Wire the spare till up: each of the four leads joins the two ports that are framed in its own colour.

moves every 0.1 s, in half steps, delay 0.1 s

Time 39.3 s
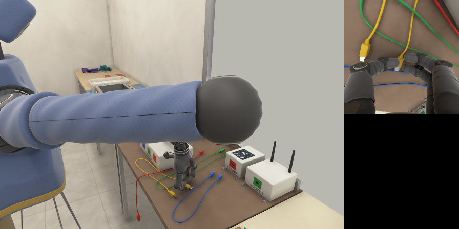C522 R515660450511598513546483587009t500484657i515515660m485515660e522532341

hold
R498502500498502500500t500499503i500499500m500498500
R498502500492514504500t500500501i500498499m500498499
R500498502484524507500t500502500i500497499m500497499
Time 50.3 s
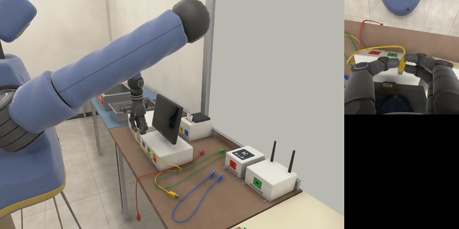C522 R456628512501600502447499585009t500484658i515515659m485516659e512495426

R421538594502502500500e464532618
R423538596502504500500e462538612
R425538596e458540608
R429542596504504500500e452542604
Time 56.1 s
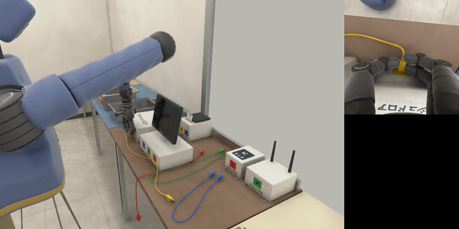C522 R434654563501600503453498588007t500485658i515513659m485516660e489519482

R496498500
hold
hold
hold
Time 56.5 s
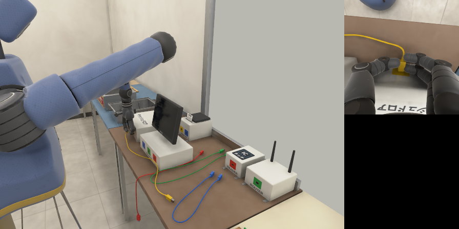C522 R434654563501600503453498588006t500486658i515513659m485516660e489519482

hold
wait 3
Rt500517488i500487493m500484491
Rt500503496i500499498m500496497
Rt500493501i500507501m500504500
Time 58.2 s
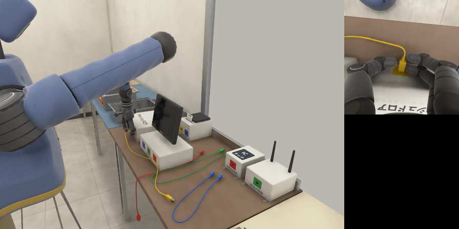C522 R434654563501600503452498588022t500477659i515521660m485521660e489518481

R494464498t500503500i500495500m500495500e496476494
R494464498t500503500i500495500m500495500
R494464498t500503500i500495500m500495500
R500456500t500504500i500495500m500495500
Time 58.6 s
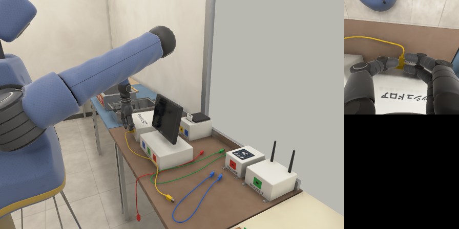C522 R433646563501600503453498588009t500483659i515514660m485514660e488513480

R508448506t500504500i500495500m500495500
R527446513500502500500t500504500i500495500m500495500
R551448523498504500500t500504500e501474482
R578456534498508500500t500505500e503480484
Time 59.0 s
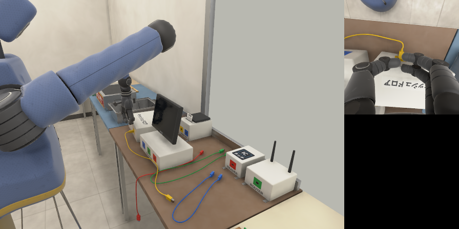C522 R435636564501600504453497588000t500487659i515509660m485508660e488507477

R596468541498510500500t500502498i500497499m500498499e505490488
R610478548498512500500t500510493i500491495m500491495e506502494
R615484550500512500500t500517487i500485490m500485490e502510504
R617490550500512500500t500519486i500484489m500484489e499516512
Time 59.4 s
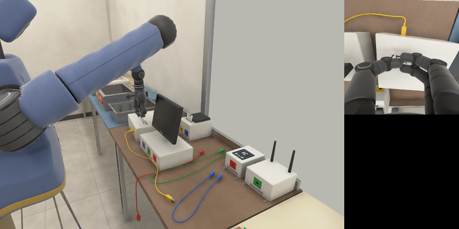C522 R455629572501600502459499591000t500492657i515505659m485505659e489504474

R619494550498512500500t500509495i500492496m500492496e493522520
R617504550498512498500t500504497i500497498m500497498e488532529
R616518548500510498500t500501499i500499499m500499499e486542537
R602540541500504498500t500500499i500501500m500501500e488552539
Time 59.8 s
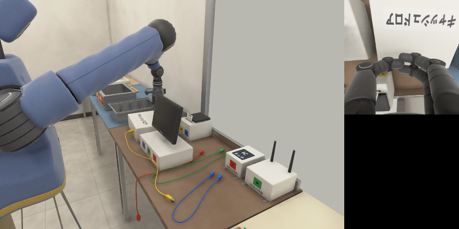C522 R478628582499600500466499594000t500495656i515503658m485503658e488508478

R584562531500498498500t500499500e490562540
R547574515500494498500t500498501i500502501m500502501
R518574501502490496500t500497501i500503501m500503501
R498568496502490496500
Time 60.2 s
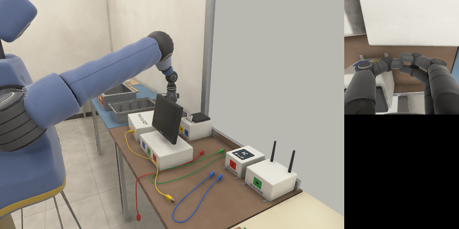C522 R499640590499600499468500595000t500493656i515505659m485505658e486519485

R496562494t500498501
R496554498t500504499i500497499m500497499
R496546500t500513492i500489494m500489494
R496528500t500521484i500482488m500482488
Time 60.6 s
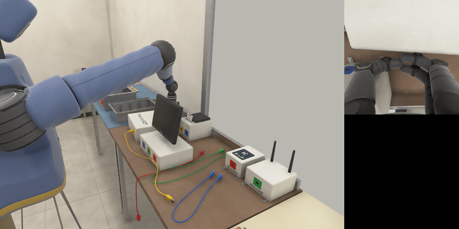C522 R500654589500600500463500593000t500491657i515507659m485507659e488528486

hold
Rt500511493i500491494m500491494
Rt500507495i500493496m500493496
Rt500505496i500496497m500496497
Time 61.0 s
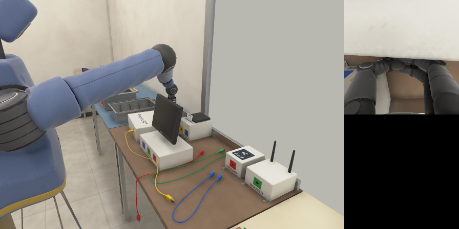C522 R499658589500600500463500593000t500496654i515503657m485503657e489530486

Rt500502497i500498498m500498498
Rt500500499i500500499m500500499
Rt500496501i500503501m500503501
Rt500494503i500505502m500505502
R488496495i500504502m500504502
R480496493e498498502
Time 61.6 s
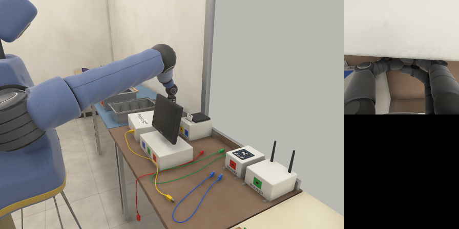C522 R499658589500600500463500593000t500491655i515506658m485506658e489530486

R480498493t500508496i500493497m500493497e498496500
R484498493t500518488i500485491m500485491
R484498493t500522484i500481488m500481488
R480500493t500516488i500484490m500485491
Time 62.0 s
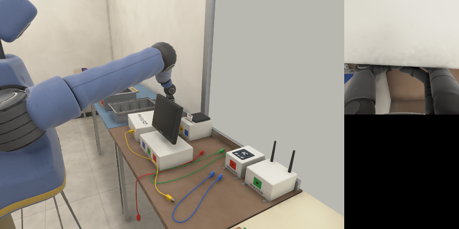C522 R497657588500600500464500593000t500494654i515505657m485504657e489528485

R476500491t500511492i500488493m500489493
R473500489t500507494i500491495m500492495
R471498488t500504497i500494497m500495497
R469498488t500501499i500497499m500498499
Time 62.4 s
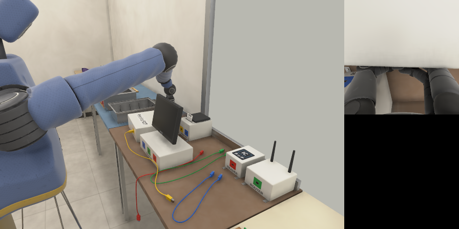C522 R496657588499600499466500594000t500496653i515504656m485503656e489529485

R465500488t500498500i500500501m500501500
R463500488502490496500t500495502i500503502m500504502
R460500490t500493504i500505503m500506503
R460500492
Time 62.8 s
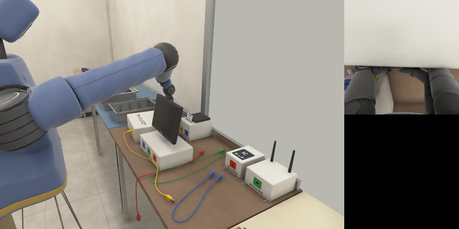C522 R494657586498600499468501595000t500493654i515505657m485505657e490528484

R462500494t500497502m500502501
Rt500509495i500496499m500492496
Rt500519487i500489493m500484490
Rt500522484i500484490m500481488
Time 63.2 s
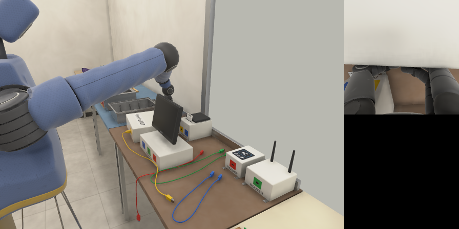C522 R492657585498600498468501595000t500490656i515505657m485507659e490528484

Rt500515489i500488492m500487492
Rt500510493i500491495m500491495
Rt500506495i500494497m500494497
Rt500503497i500497498m500497498
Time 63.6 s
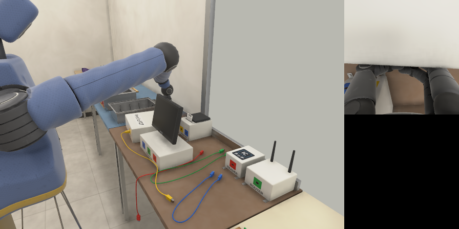C522 R491658585498600499467500594000t500496653i515503656m485503656e491528483

Rt500500499i500501500m500500499
Rt500497501i500503501m500503501
R486498499t500494503i500506503m500505503
Rt500494503i500506503m500505503
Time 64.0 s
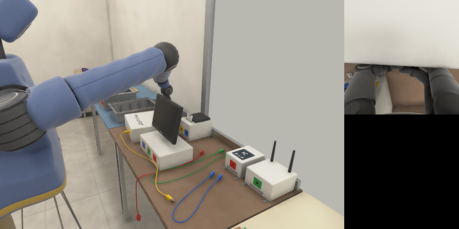C522 R490658585498600499466500594000t500493654i515504657m485504657e491528483

hold
Rt500502499i500501500m500499499
Rt500513493i500492496m500489494
R486498499t500521485i500484490m500482488
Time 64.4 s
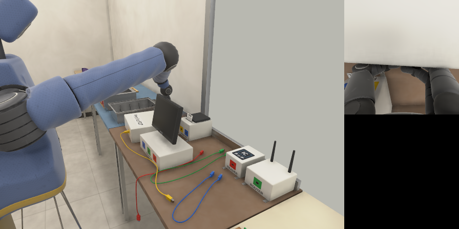C522 R490658585498600499465500594000t500488657i515507658m485508659e491528483

R484498497t500519486i500484490m500483489
R482500495t500513491i500488493m500488493
R480500493t500509494i500492495m500492495
R480498495t500505496i500495497m500495497
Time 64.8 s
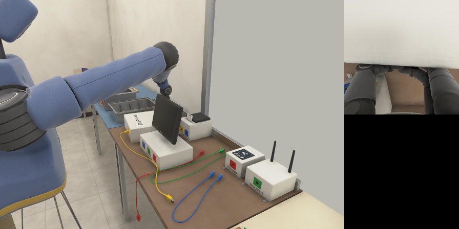C522 R489657585498600499465500594000t500496653i515503656m485503656e491528483

Rt500502498i500497499m500498499
Rt500499500i500501500m500501500
Rt500496502i500503502m500503502
Rt500493504i500506503m500506503
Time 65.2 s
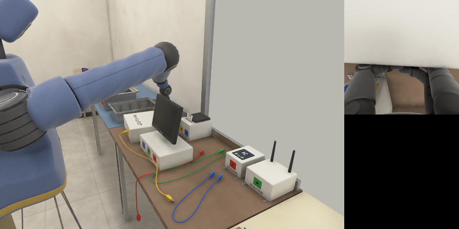C522 R489657585498600499466500594000t500494654i515504657m485504657e491528483

hold
Rt500497502i500504502m500502501
R488498499t500510494i500495497m500491496
Rt500520486i500486491m500483490
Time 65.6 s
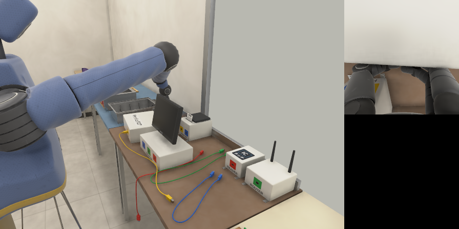C522 R488658584498600499465500594000t500488657i515506658m485509659e491528483

Rt500522484i500483489m500481488
Rt500514490i500487492m500487492
Rt500509494i500491495m500491495
Rt500506496i500494497m500494497
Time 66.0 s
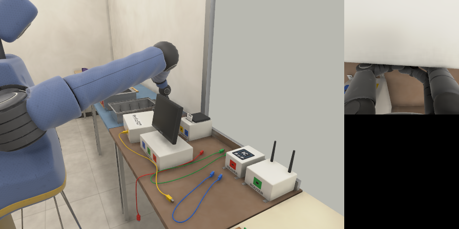C522 R488657585499600499465500594000t500496653i515503656m485503656e491527483

Rt500503498i500497498m500497498
Rt500500499i500500499m500500499
Rt500496501i500503501m500503501
Rt500494502i500505502m500505502
R500494502t500493503i500507502m500506502
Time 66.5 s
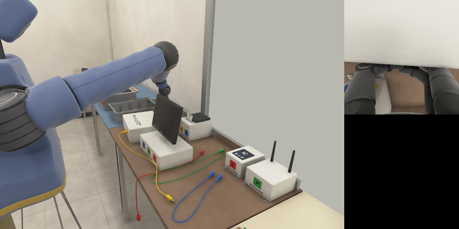C522 R488657584499600500464500593000t500493654i515504657m485504657e491527483

R510490507t500489503i500512503m500511502
R514480509t500487503i500515503m500514502
R512472505i500512501m500512501
R508466502i500506500e492482502
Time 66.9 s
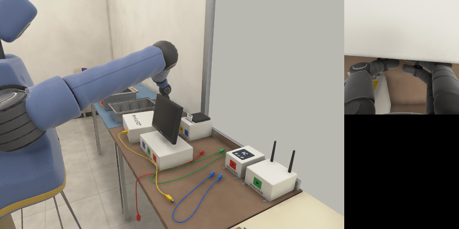C522 R489656586500600500463500593012t500482657i515516660m485515660e490527483

R504464500t500499501m500502500
R500460500500502500500i500499500
R500456500500504500500t500501500m500499500
R498452500500506500500t500501500
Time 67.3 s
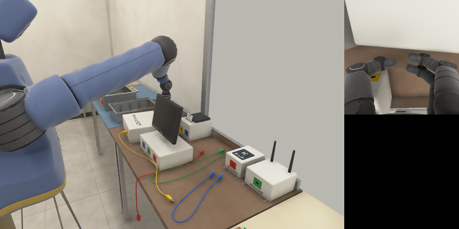C522 R491649586500600500464500593023t500477659i515522660m485522660e489522482

R494448498500510500500t500501500m500499500
R488442491500514500500i500499500m500499500
R481436485500520500500t500501500e499466486
R459432472500528500500t500501500i500499500m500499500
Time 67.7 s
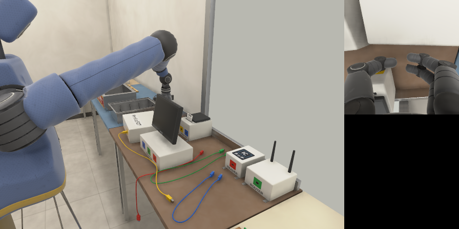C522 R490638585500600500470500595021t500478659i515521660m485521660e490516480

R436432457500536500500
R421442440500538500500
R416454425498538502500e523468453
R420468414498532502500e513450451
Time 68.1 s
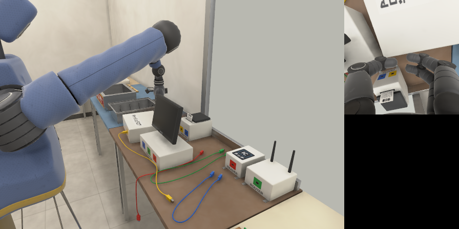C522 R478624577501600501494499600019t500479659i515520660m485520660e494508471

R431480406498522502500e519458443
R443492395498514502500e533480436
R454498387498510502500e544494428
R468504380498508502500e546498422
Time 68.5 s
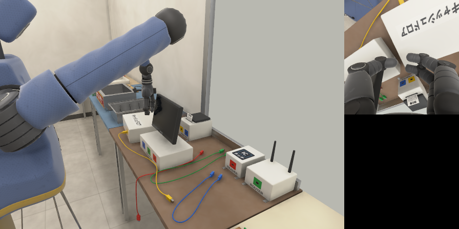C522 R464620557501600501512499599019t500479659i515520660m485520660e498499458

R479508377498506502500e547502416
R488512377498506502500e547506412
R498516378498508502500e545510410
R510520378496512502500e545514404
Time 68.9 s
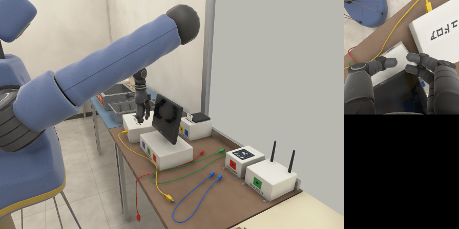C522 R460621531501600501518498598019t500479659i515520660m485520660e508498440

R519522377496514502500e543518398
R525522377498516502500e540520390
R530524379498518502500e538522384
R534526382498518500500e532526386
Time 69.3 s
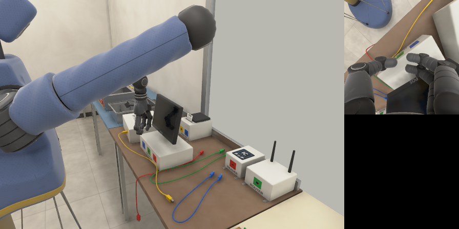C522 R464626505500600501527499596019t500479659i515520660m485520660e516501418

R536526382498518500500e526528381
R538526384498520500500e523532375
R540528386498522500500e517536371
R542532388498520500500e511538370
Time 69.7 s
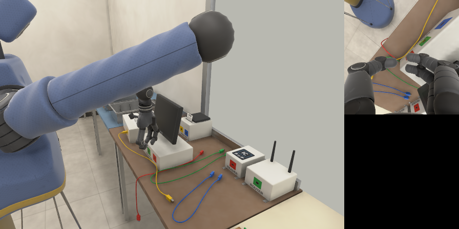C522 R472632479500600501541499591019t500479659i515520660m485520660e522506392

R544534386498520500500e503542366
R544536388498520500500e495546368
R544540392498520500500e489550365
R543548398498520498500
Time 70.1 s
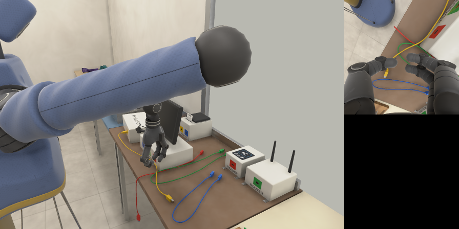C522 R480638458500600501553499585019t500479659i515520660m485520660e523515363

R543556406498518498500
R534558430498512500500
R522554459e494546454
R511534487498502498500e501524486
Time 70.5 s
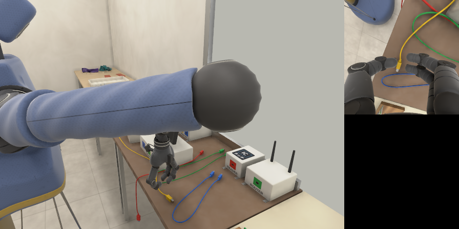C522 R491651435499600501564500577019t500479659i515520660m485520660e520527339

R502512498e500508496
hold
hold
hold
